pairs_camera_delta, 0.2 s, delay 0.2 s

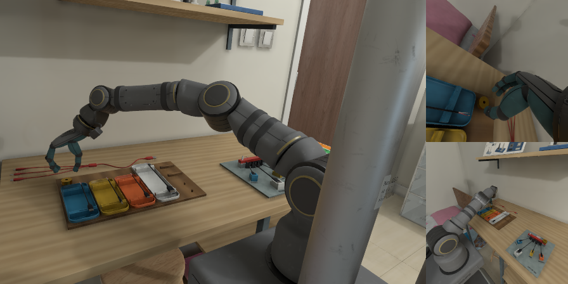R -391 69 756, -9 94 34, -99 -4 -15, 33, tips 13 16 104, 20 62 105, 5 62 105. Base. Camera 409, 9 -94 -33

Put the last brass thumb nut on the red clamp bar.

position x=-2 y=+10 z=+1 rotation rx=+0.0 ry=+0.0 rz=-0.1 grip=-2 thumb thumb_x=+0 thumb_y=+2 thumb_z=+0 index index_x=+0 index_y=-2 index_z=+0 middle middle_x=+0 middle_y=-2 middle_z=+0
